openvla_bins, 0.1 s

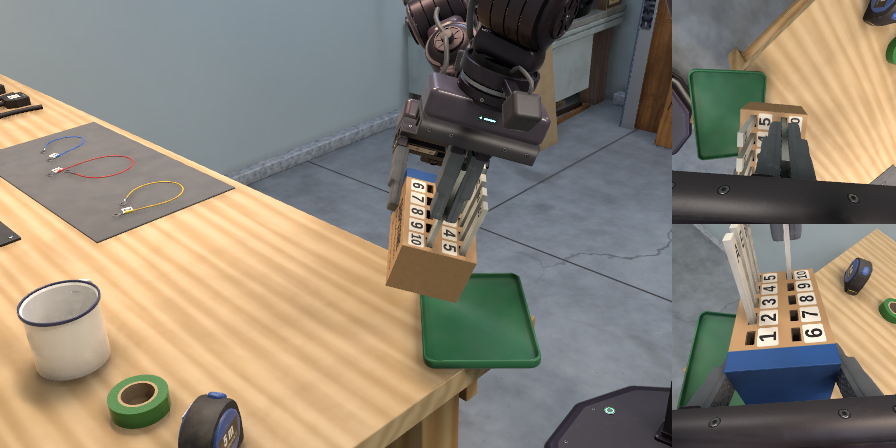R 110 -18 880, -20 91 -37, -97 -24 -8, 79. L 108 -17 755, -25 82 51, -97 -24 -9, 4. Camera 526, -6 -89 -46

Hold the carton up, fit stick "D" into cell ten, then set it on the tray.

129 127 127 128 128 128 160 128 129 129 128 129 129 1
